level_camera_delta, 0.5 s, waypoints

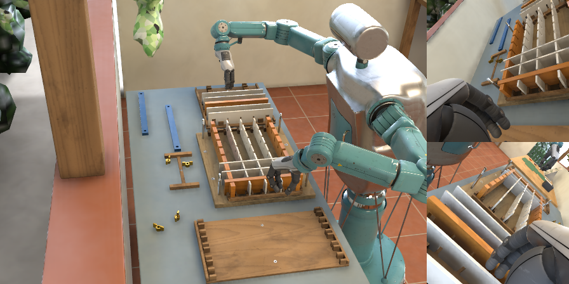R 78 1029 1926, 1 100 -1, 17 -1 -99, 19, tips 15 30 124, 24 64 126, 6 64 125. L 218 964 1180, 0 100 0, 76 0 -65, 16, tips 15 -31 124, 23 -62 126, 6 -62 126. Base. Camera 1933, 1 56 83, 100 -2 0

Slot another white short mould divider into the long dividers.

R499509512501500500499t500500500i500500500m500500500 L500500500500500500501t500500500i500500500 B500500500
